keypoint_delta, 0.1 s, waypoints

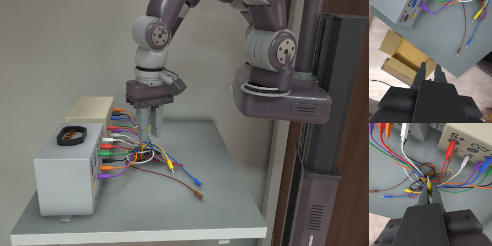R -122 379 1051, -11 99 -8, -59 0 81, 12. L -71 287 713, -3 100 5, 83 -1 56, 25. Base. Camera 524, 1 34 94, 100 -4 0

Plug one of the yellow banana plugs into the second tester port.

R497499508478499507497499492 L500500500 B500500500
